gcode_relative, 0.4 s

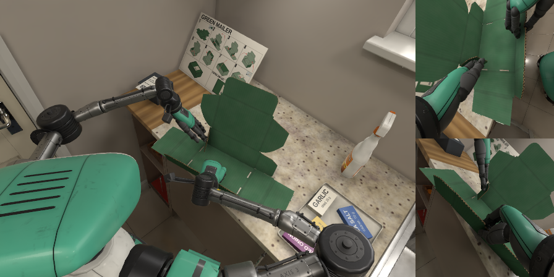R 421 -106 956, 18 2 -98, 98 11 18, 0, tips 18 41 124, 23 55 126, 4 51 123, -12 46 120, -28 49 110. L 532 58 986, -14 28 -95, -43 85 31, 28, tips 55 -104 74, 27 -143 97, 4 -150 106, -18 -145 97, -40 -123 85. Base. Camera -21 -240 1708, 62 20 -76, 37 -93 5

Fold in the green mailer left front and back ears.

T2 G91 G1 X-8.4 Y-36.4 Z-4.5 A1.6 B4.2 C14.5 S28.8
T2 M100 (index) 0.5 -1.0 -0.5
T2 M100 (middle) 0.0 -2.1 -2.0
